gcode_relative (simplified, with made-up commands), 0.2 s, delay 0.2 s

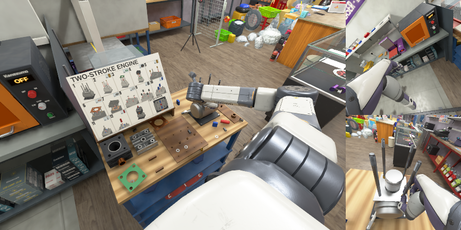R 421 -601 121, 34 -22 -91, -51 -86 1, 0, tips 19 38 101, 20 58 103, 6 45 63, -10 43 56, -22 42 51. L 389 474 513, 0 -1 -100, -100 0 0, 96, tips 15 12 123, 21 -106 124, 4 -106 125, -13 -107 122, -28 -104 102. Base. Head -44 47. Camera 101 -47 686, 49 -48 -73, -70 -72 0

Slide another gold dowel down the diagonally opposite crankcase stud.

T1 G91 G1 X0.0 Y-0.3 Z16.0
T1 M100 (thumb) -1.1 -13.3 5.0
T1 M100 (index) -2.5 14.6 4.9
